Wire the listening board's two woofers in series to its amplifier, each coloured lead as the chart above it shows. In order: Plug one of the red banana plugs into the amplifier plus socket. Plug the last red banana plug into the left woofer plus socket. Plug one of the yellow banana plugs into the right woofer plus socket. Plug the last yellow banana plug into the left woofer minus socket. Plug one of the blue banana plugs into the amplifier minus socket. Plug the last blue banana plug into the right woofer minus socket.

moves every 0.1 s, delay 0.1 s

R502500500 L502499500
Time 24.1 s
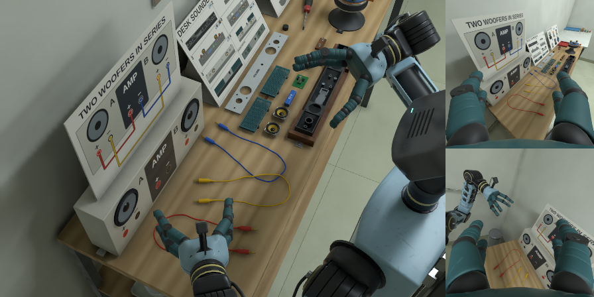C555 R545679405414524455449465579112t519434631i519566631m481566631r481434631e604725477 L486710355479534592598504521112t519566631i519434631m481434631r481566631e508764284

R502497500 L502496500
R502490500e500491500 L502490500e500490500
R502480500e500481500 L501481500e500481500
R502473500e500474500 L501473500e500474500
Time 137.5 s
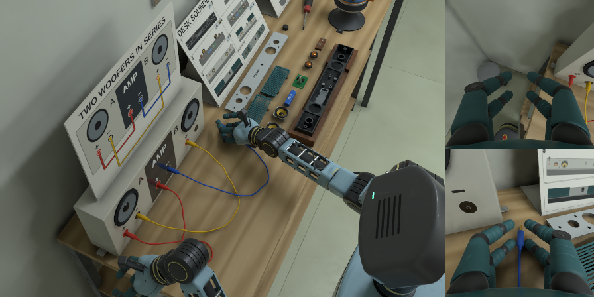C555 R499814493432539562568500574014t519485631i519515631m481515631r481485631e589777406 L445771345433574505507500600022t519519631i519480631m481481631r481519631e516778294

Rm500487495r500513495
Rr499511495
Rr499511496
Rr498511496
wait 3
R502491498
R503483497500499499500
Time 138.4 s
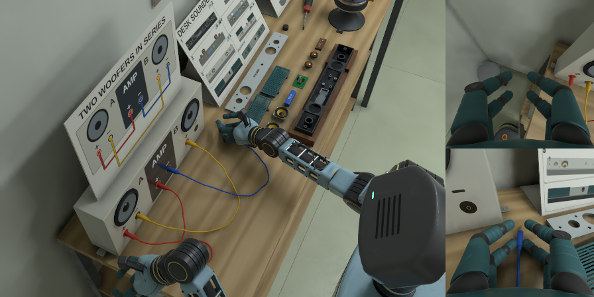C555 R499814493432539562568500574014t519485631i519515631m481512630r481488631e589777406 L445771345433574505507500600022t519519631i519480631m481481631r481519631e516778294

R509477491500496500500
R514477484500493500500
R510480474500489500500
R498482467500487500500e532491511
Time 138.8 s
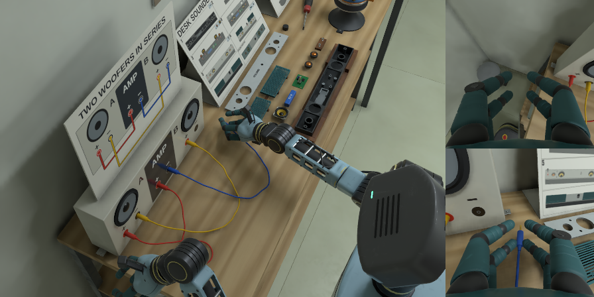C555 R502807490430540559564500577014t519485631i519515631m481512630r481488631e595777406 L445771345433574505507500600022t519519631i519480631m481481631r481519631e516778294

R484484466500486500500e520490514
R476486469500486501500e508489516
R473490478500487501500e499487519
R475494487500489501500
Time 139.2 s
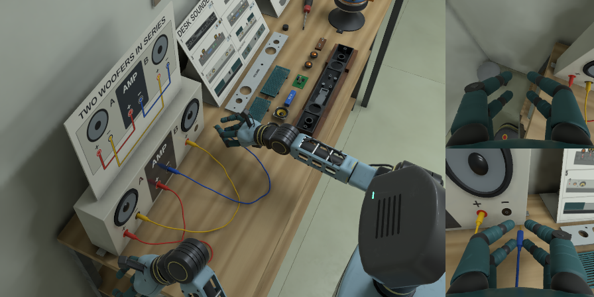C555 R497802479422540547551500586014t519485631i519515631m481512630r481488631e603775409 L445771345433574505507500600022t519519631i519480631m481481631r481519631e516779294

R484497494500492500500
hold
hold
hold
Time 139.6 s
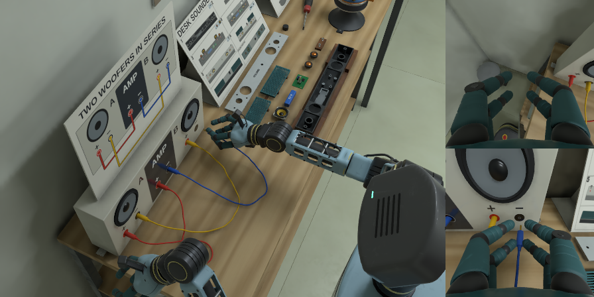C555 R491802477418540540544500590014t519485631i519515631m481512630r481488631e602771415 L445772345433574505507500600022t519519631i519480631m481481631r481519631e517778294

hold
R500499499
hold
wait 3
R495499500500498500500
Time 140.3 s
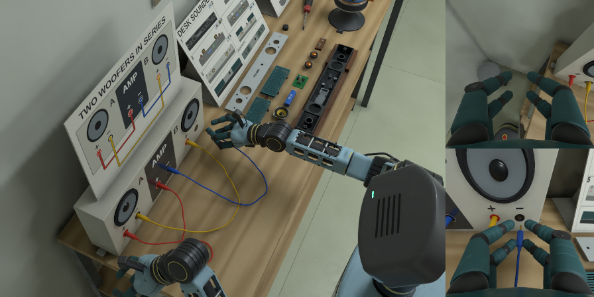C555 R491801477418540540544500590014t519485631i519515631m481512630r481488631e602771415 L445771345433574505507500600022t519519631i519480631m481481631r481519631e517778294

R491499503500496500500
R489499505500495500500
R490499506500496500500
R493498504500497500500
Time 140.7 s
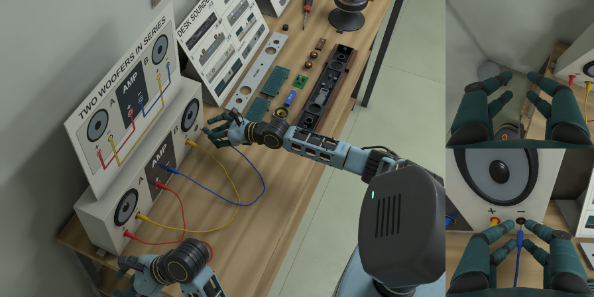C555 R488802478416540537540500592014t519485631i519515631m481512630r481488631e600768419 L445772345433574505507500600022t519519631i519480631m481481631r481519631e517778294

R494498503
R495498501
R495498501
R495498501
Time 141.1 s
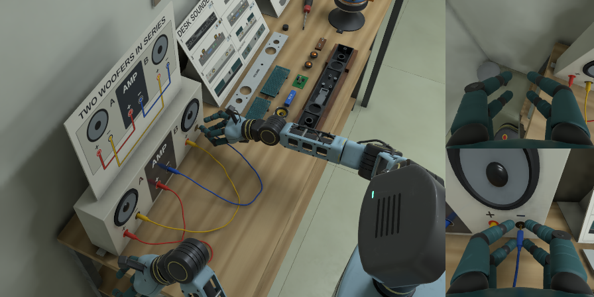C555 R486801480415540535538500592014t519485631i519515631m481512630r481488631e598765422 L445771345433574505507500600022t519519631i519480631m481481631r481519631e517778294

R495499501
R494499502
R494499502
L500500499
